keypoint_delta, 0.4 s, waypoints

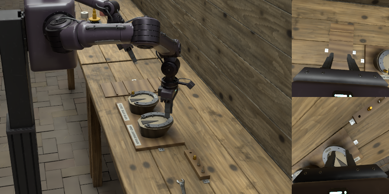R 108 899 1627, 0 100 0, -28 0 -96, 32. L -50 860 2130, 41 90 10, 25 -1 -97, 44. Camera 1029, 1 45 89, 100 -2 0

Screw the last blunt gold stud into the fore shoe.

R573516374481501502518501498 L500500500500500499500500499
